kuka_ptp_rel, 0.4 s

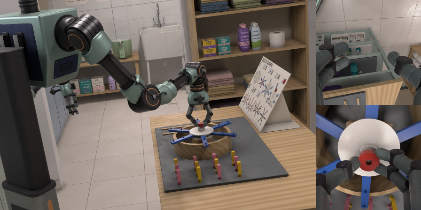R joints 23 17 76 16 -100 41, 534 -362 130, 0 0 -100, 70 -71 0, 17, tips 0 -18 144, 12 17 145, -12 14 145. L joints -7 14 123 14 -101 -137, 416 279 175, 25 0 -97, 79 58 20, 54, tips 0 36 145, 12 -35 147, -12 -35 146. Torso joints 937. Base. Camera -958 -1310 789, 75 59 -30, 58 -80 -12

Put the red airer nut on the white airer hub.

R: PTP_REL {A1 -0.32, A2 0.08, A3 0.43, A4 0.29, A5 0.33, A6 49.73}
R: GRIP(1.9)
L: PTP_REL {A1 -0.03, A2 0.00, A3 0.05, A4 0.00, A5 0.00, A6 0.01}
L: GRIP(54.8)
